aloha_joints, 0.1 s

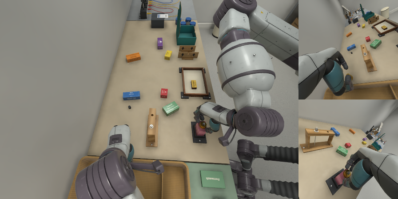R joints 146 17 -97 129 -92 111 -27, 534 32 100, -2 0 -100, 69 -72 -1, 35, tips 22 30 153, 33 86 154, 9 86 154. L joints 113 53 -53 95 94 -81 -16, 794 251 176, 0 0 -100, -56 83 0, 12, tips 24 -35 133, 26 -80 135, 9 -55 93. Torso joints 256. Base. Camera 655 352 696, 21 -52 -83, -94 -33 -4
[1.979, 0.926, -0.929, 1.667, 1.640, -1.406, -0.282, 0.10, 0.024, -0.035, 0.133, 0.026, -0.080, 0.135, 0.009, -0.055, 0.093, 2.550, 0.302, -1.696, 2.245, -1.600, 1.941, -0.466, 0.30, 0.022, 0.030, 0.153, 0.033, 0.086, 0.154, 0.009, 0.086, 0.154, 0.256, 0.000, 0.000, 0.000]

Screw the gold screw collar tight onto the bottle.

[1.980, 0.925, -0.930, 1.666, 1.639, -1.407, -0.281, 0.10, 0.024, -0.036, 0.133, 0.027, -0.080, 0.135, 0.009, -0.055, 0.093, 2.553, 0.424, -1.690, 2.379, -1.851, 1.762, -0.927, 0.30, 0.022, 0.030, 0.154, 0.033, 0.086, 0.154, 0.009, 0.086, 0.154, 0.255, 0.000, 0.000, 0.000]
